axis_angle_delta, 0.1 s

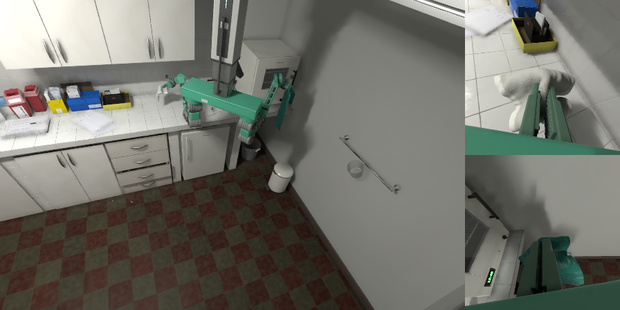R 533 -446 515, 68 -49 -55, -59 -81 0, 3. L 305 745 260, -15 81 -57, 98 19 1, 9. Base. Camera -1405 -518 1512, 67 17 -72, 36 -92 12

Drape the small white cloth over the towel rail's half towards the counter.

right position: 0.0 0.0 0.0; rotation: 0.14 -0.12 -0.98 0.1; gripper: 0.0
left position: 1.1 -3.2 3.2; rotation: 0.12 0.09 -0.99 6.6; gripper: 0.5
base: 0.0 0.0 0.0
